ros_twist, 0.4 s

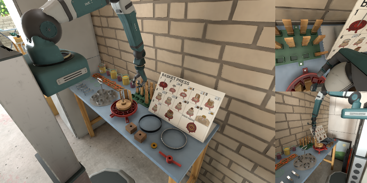R 516 18 1014, -35 52 -78, 38 -68 -63, 10, tips 15 29 124, 15 65 126, 7 44 74. Base. Camera -139 -568 1535, 63 55 -55, 62 -78 -7

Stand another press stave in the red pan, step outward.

twist: {linear: {x: 0.063, y: -0.073, z: -0.027}, angular: {x: -0.26, y: -0.83, z: 1.09}}
gripper: {position: 0.010}
thumb: {thumb_x: 0.000, thumb_y: 0.000, thumb_z: 0.000}
index: {index_x: 0.000, index_y: 0.000, index_z: 0.000}
middle: {middle_x: 0.000, middle_y: 0.000, middle_z: 0.000}
cmd_vel: {linear: {x: 0.000, y: 0.000}, angular: {z: 0.000}}
